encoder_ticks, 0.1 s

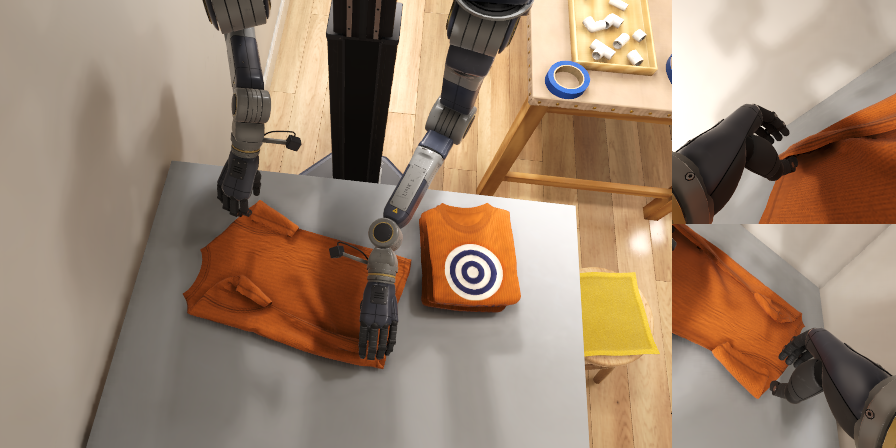R joints -24 -41 8 133 -17 -61 38, 284 -212 868, 0 0 -100, 97 -25 0, 36, tips 15 21 125, 21 72 126, 4 72 125, -12 73 122, -27 74 109. L joints -15 2 -9 73 -98 -23 104, 565 85 821, 67 0 -74, -74 0 -67, 36, tips 15 -21 124, 21 -72 125, 4 -72 125, -12 -73 122, -28 -74 109. Torso joints 639. Base. Camera 739 56 1890, -38 -6 -92, -13 99 -1
1770,1582,2137,3556,1856,1350,2485,36,15,21,125,21,72,126,4,72,125,-12,73,122,-27,74,109,1883,2068,1950,2878,933,1787,3226,36,15,-21,124,21,-72,125,4,-72,125,-12,-73,122,-28,-74,109,639,0,0,2048

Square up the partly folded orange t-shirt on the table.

1770,1582,2136,3556,1856,1350,2485,36,15,21,125,21,72,126,4,72,126,-12,73,121,-27,74,109,1883,2061,1950,2889,943,1788,3214,36,15,-21,124,21,-72,125,4,-72,125,-12,-73,122,-28,-74,109,639,0,0,2048
